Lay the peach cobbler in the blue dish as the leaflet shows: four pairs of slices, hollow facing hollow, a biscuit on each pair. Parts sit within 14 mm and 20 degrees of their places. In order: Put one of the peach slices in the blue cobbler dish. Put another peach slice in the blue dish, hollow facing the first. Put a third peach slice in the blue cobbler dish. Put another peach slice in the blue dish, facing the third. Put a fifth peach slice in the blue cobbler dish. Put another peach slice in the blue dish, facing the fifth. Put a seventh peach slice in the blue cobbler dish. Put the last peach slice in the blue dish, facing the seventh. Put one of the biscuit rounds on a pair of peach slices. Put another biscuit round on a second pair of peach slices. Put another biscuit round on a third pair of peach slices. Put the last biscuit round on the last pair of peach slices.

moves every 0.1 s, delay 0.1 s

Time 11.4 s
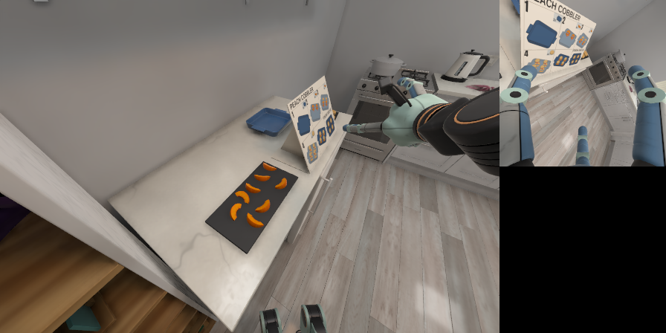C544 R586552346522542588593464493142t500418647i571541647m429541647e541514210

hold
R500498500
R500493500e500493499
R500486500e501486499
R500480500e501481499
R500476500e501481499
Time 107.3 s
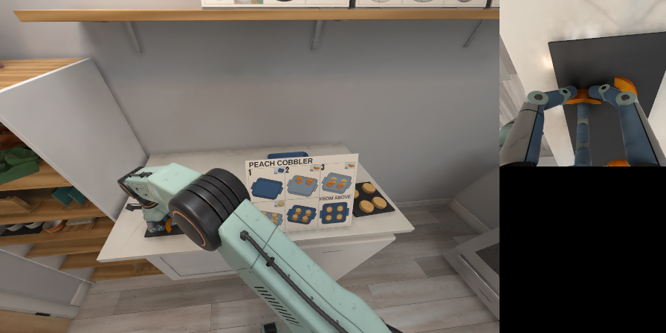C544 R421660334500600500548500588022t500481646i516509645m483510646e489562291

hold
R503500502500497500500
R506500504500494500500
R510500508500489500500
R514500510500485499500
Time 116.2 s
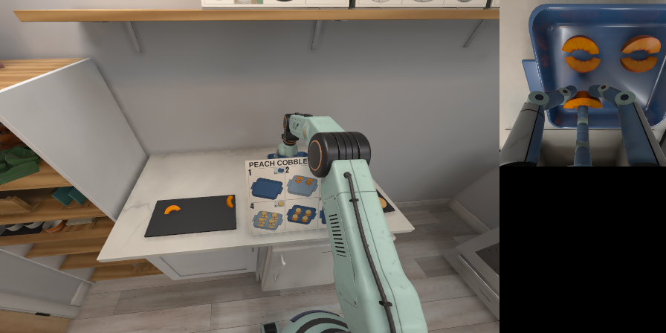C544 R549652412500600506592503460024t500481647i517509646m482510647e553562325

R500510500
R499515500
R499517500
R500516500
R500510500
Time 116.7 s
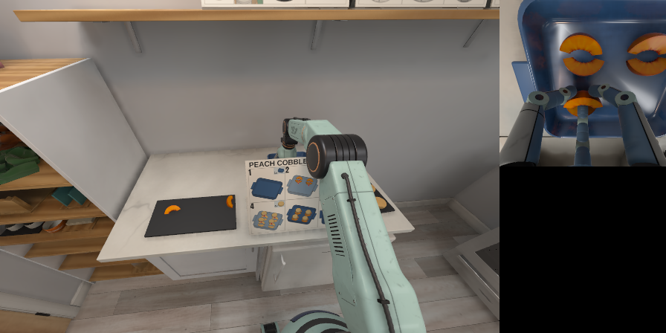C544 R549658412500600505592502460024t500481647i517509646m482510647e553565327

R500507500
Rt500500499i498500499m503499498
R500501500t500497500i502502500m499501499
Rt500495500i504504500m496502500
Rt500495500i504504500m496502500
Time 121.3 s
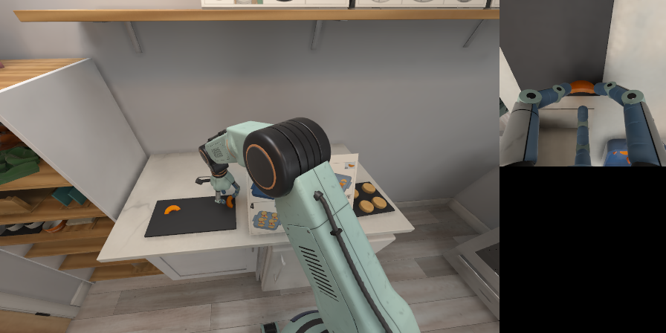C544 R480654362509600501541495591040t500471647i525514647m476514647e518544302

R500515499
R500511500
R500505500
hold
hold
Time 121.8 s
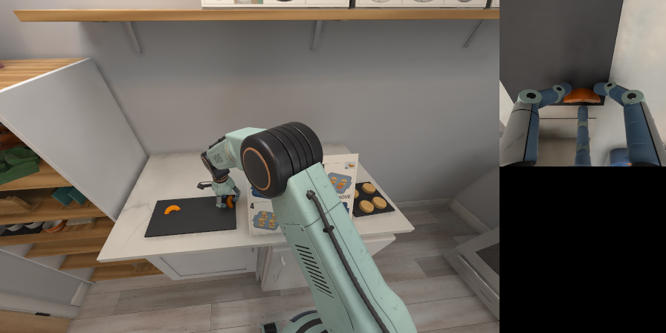C544 R480660362509600501541495591040t500471647i525514647m476514647e517546304

Rt500505500i496498500m505497500
hold
Rt500505500i496498500m505497500
Rt500505500i496498500m505497500
Rt500505500i496498500m503498500
Rt500502499i497498499m503498499
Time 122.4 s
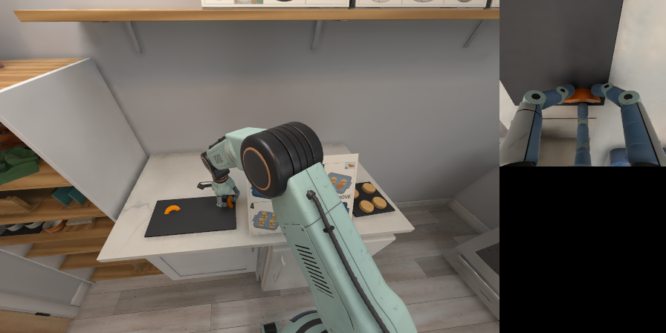C544 R480660362509600501541495591028t500478647i520512647m482511647e517546304

Rt500502499i497498499m504498498
hold
Rt500502500
hold
hold
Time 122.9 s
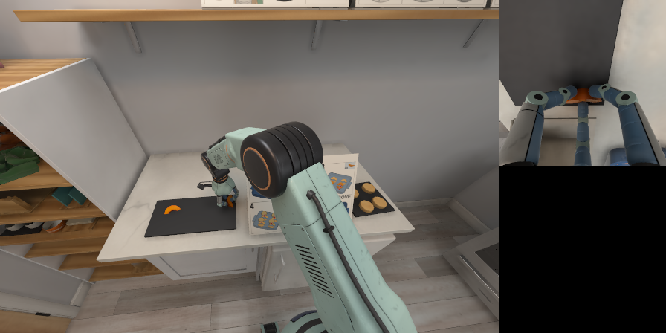C544 R480660362509600501541495591021t500481646i517510646m485509646e517546304

hold
R500501501499492500500
R500501502499484500500
R499501502498481501500
R498500502498478501500
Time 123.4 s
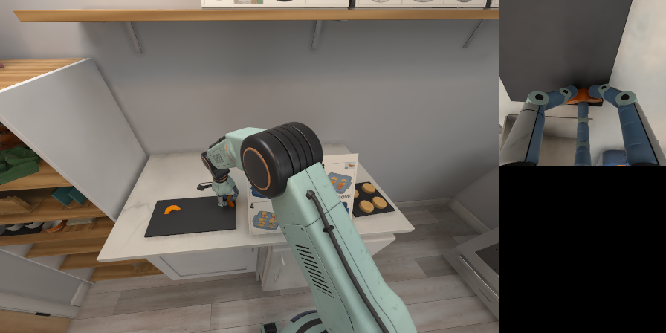C544 R480660362509600501529496596020t500482646i517509646m485509645e517547304

R497500504498473501500
R495500505498469502500
R495501505498467502500
R496501505498467501500
R496501505499467501500m501499500
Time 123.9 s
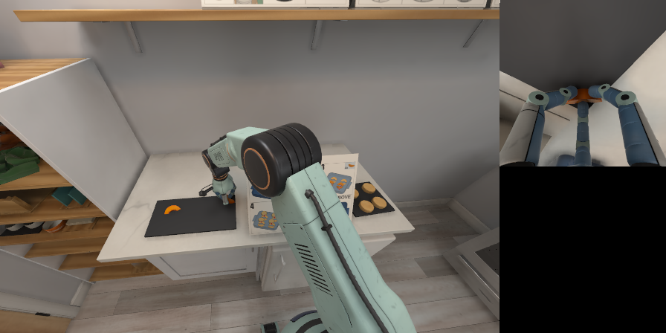C544 R478660364505600500477501597020t500482646i517509646m485509645e517548305

R496500506499466502500
R497500506499466502500
R497501506499467502500i498500500
R497501505499471502500
R498501504500477501500
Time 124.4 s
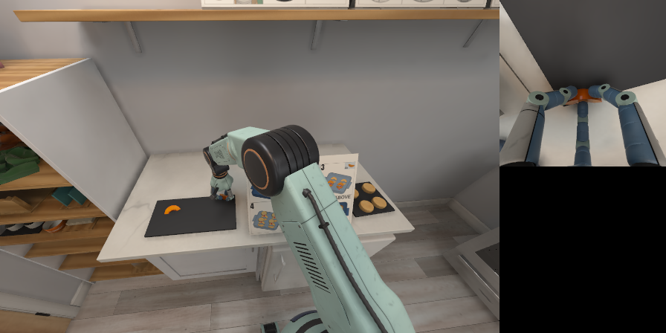C544 R476660367502600500424501565020t500482646i517509646m485509646e517549307

R499501503500485501500t500501500m502499500
R499501502500491500500
R499501501500495500500
hold
hold
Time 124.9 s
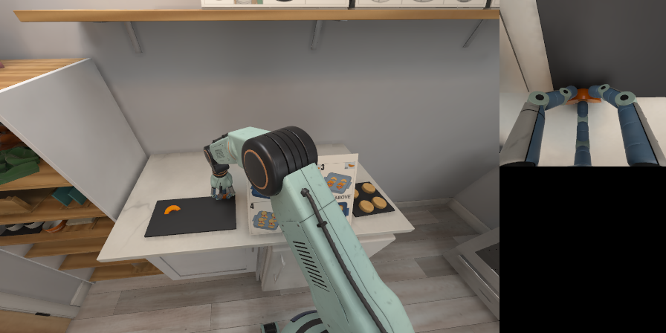C544 R475660369500600500409500541020t500482646i516509646m486508646e517550307

Ri499500500m501500500
R500500499
R500500498t500499500i501501500m498501500
R500501498500500500500t500495500i504503500m495503500
Rt500492500i506504500m492504500
Rm493504501
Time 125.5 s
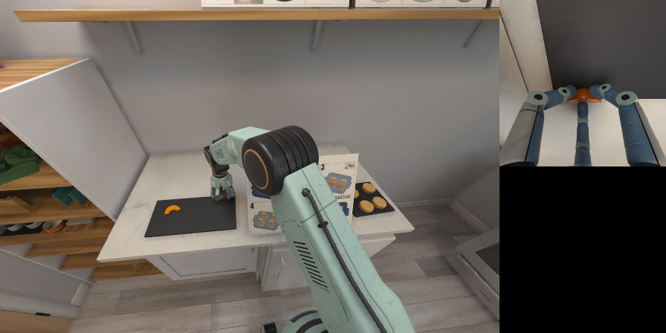C544 R475660368500600500409500541026t500479646i518511646m483510646e517550307

hold
R500500501498500500500
R500501503491498499500
R500502506483497497500
R499504506479496497500
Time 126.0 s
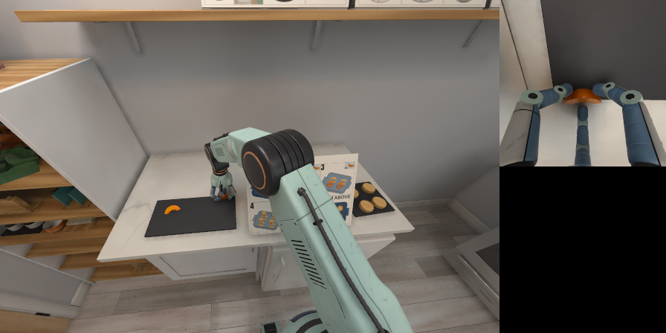C544 R475660369501600491408505539036t500474646i522513647m477513647e516553309

R499505504480496498500t500505500i496497500m505497500
R500504501487497499500
Rt500505500i496497500m505497500
Rt500505500i496498500m505497500
R500500500i496498500
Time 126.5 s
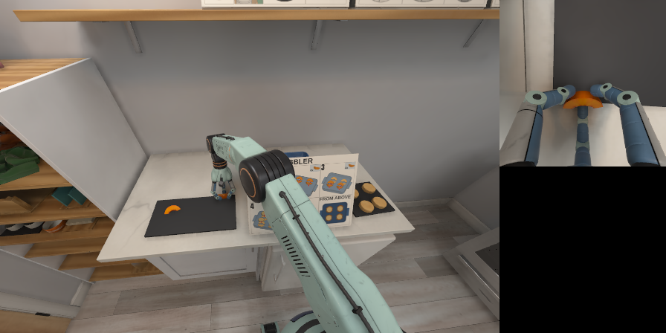C544 R475662369505595468407516532027t500479647i519511647m481511647e514572319

Rt500503499i496498499m505497498
Rt500503498i495498498m506497497
R500498500
R500495500t500503499m505497498
R500491499
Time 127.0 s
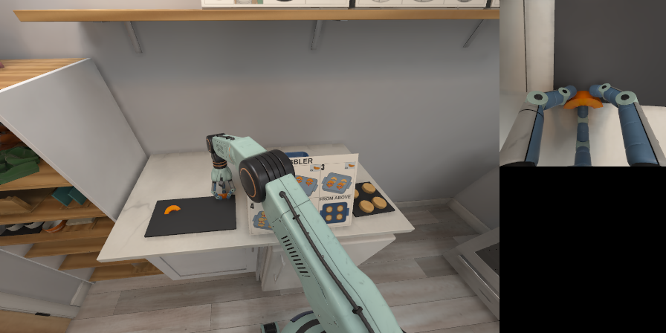C544 R475661369505595468407516532024t500480646i518510647m483510647e514572318

R500489497
R501488495
R501489493
R501491493
R500493494
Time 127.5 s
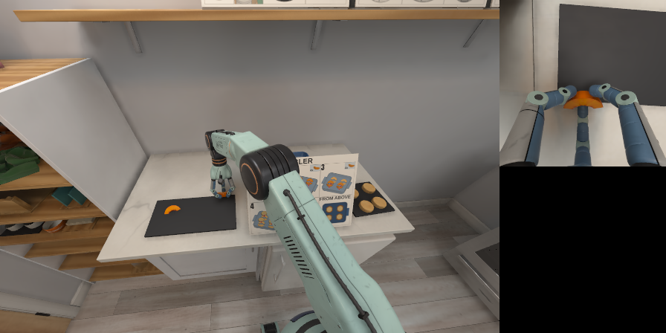C544 R475655367505595468407516532024t500480647i518510647m483510647e515567317

R500496497
hold
hold
R500497503502500501500
R500493507505501502500
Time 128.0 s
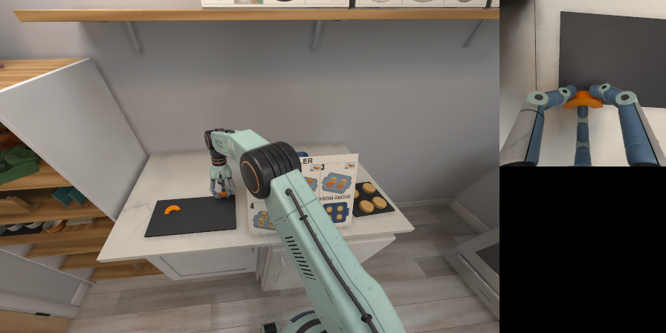C544 R475654366505595468407516532024t500480647i518510647m483510647e515564315

R500489516510501505500
R500486526516501508500
R502482535521502510500
R505480540524502511500
R508477542526502511500
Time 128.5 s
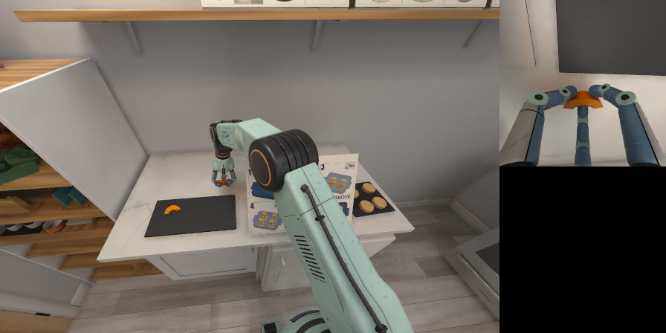C544 R475648377494599490407498536024t500480647i518510647m483510647e520554312

R511476542527502510500
R516476541527502509500
R521478540526502508500
R528481540526502506500
R534485538524503503500
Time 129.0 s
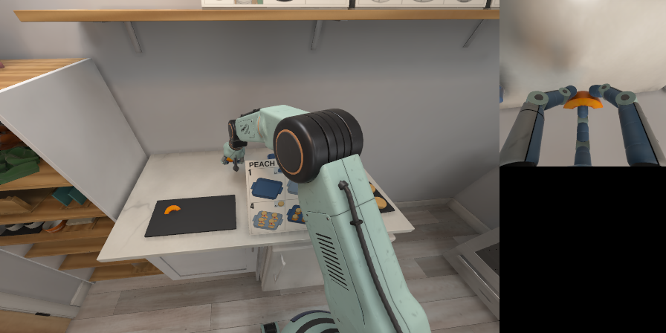C544 R483634404476588542412462528024t500480647i518510647m483510647e530541306

R543488534521503500500
R551492529518503498500
R557497520512504496500
R562500512505504494500
R562502503498503492500
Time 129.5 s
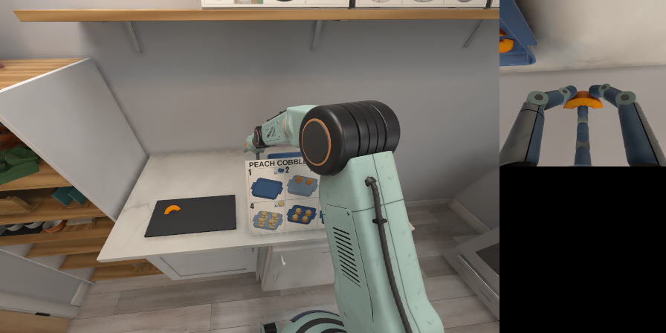C544 R509629420481571568412457520024t500481647i518510647m483510647e540538306

R564505498492503491500
R561508494487504492500
R559511491483504492500
R554514490480503493500
R550516490478503495500
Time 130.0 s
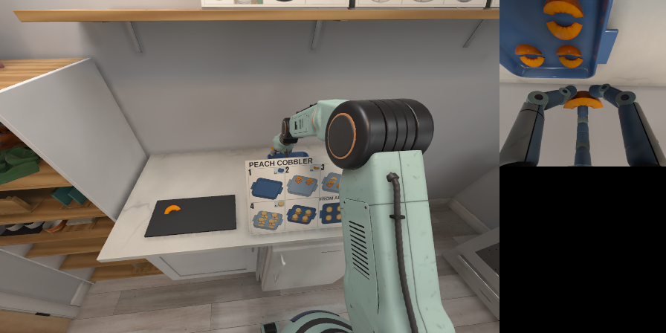C544 R543634417495586552408476532024t500481647i518510647m483510647e551537307

R546518490476502496500
R543519489475502496500
R540519487475502497500
R536519485476502499500
R530519484478502500500
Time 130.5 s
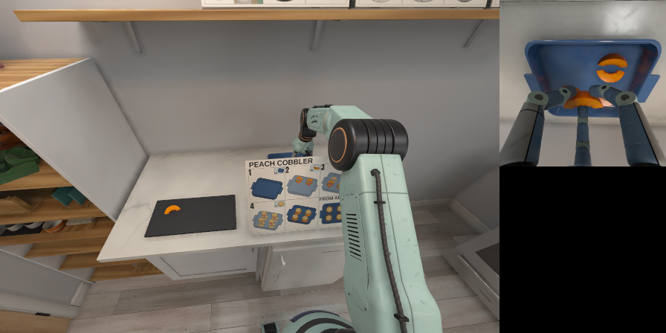C544 R567644409502600510409498541024t500481647i518510647m483510647e560551319

R524518485481502500500
R515515489488501500500
R506511495494500500500
R502506498
R501504499499501500500
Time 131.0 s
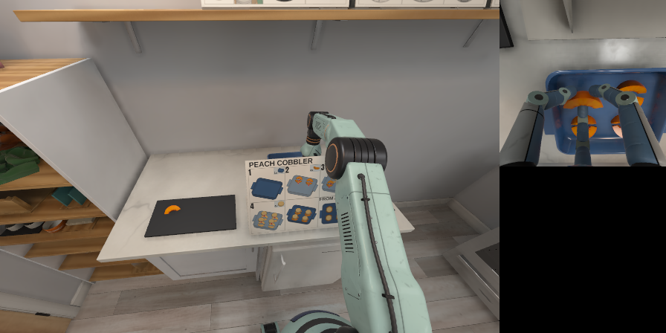C544 R576651403502599485410508542024t500481647i518510647m483510647e565567328

hold
hold
hold
R500502500
R500505500
R499510501
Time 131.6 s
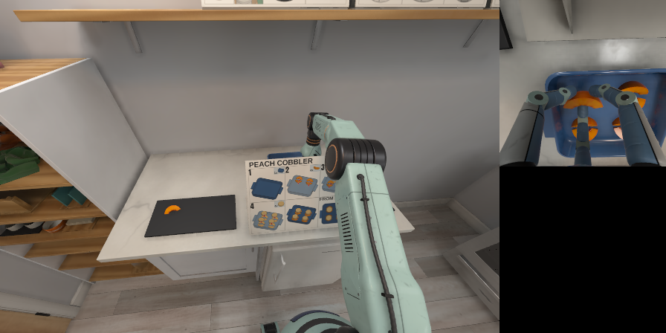C544 R576652403502599485410508543024t500481647i518510647m483510647e566568328

R499514502
R499516502
R499515501
R500512500
R500507500
